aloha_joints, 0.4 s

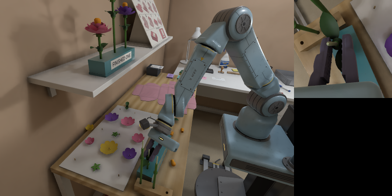R joints -25 38 15 115 118 22 20, 484 399 105, 26 67 -70, 93 -36 0, 15. Torso joints 480. Base. Camera 390 753 535, 25 -83 -50, -95 -32 6
[-0.431, 0.661, 0.259, 2.002, 2.052, 0.378, 0.349, 0.21, 0.480, 0.000, 0.000, 0.000]

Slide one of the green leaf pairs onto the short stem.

[-0.473, 0.696, 0.204, 2.006, 2.101, 0.434, 0.273, 0.21, 0.480, 0.000, 0.000, 0.000]
